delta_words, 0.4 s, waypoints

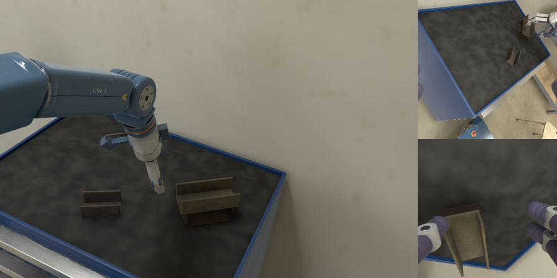R -64 556 636, 18 95 27, -23 -23 95, 78, tips 0 -48 145, 12 47 146, -12 47 147. L -595 343 783, 79 61 5, 40 -45 -80, 126, tips 0 75 145, 12 -74 147, -12 -74 147. Camera 684, 5 59 81, 100 -8 0

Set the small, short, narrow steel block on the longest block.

R left 96 down 24 near 4 tipnear 3 ccw 2 tipleft 28 open 1t500500500i500500500m500500500 L right 0 tipaway 0
